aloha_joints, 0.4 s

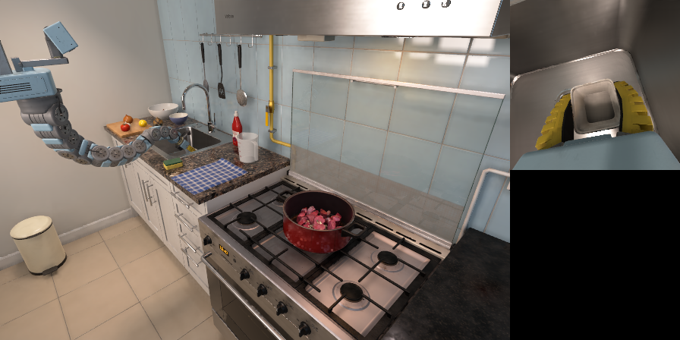R joints -45 13 25 16 26 -24 -159, 853 151 847, 66 4 -75, 5 -100 -1, 60. Torso joints 214. Base. Camera 29 -1531 1621, 56 69 -45, 77 -64 -3
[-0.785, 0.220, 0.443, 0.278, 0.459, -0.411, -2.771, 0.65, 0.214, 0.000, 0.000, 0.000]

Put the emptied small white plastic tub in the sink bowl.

[-0.507, 0.310, 0.189, 0.174, 0.086, -0.321, -2.926, 0.61, 0.214, 0.000, 0.000, 0.000]
